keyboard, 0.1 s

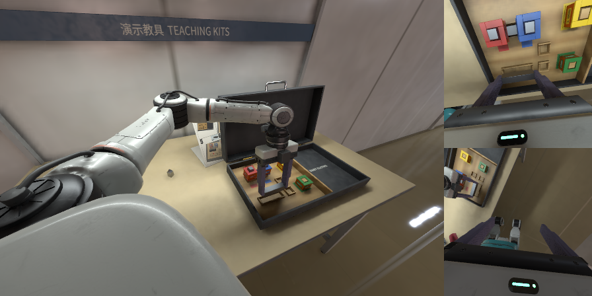R 341 61 63, 0 100 0, 66 0 -75, 128. L 183 422 349, 7 98 -19, 94 0 34, 88. Base. Head 49 36. Camera 1295, 0 58 81, 100 0 0

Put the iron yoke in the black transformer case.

L> f4 s2 x10
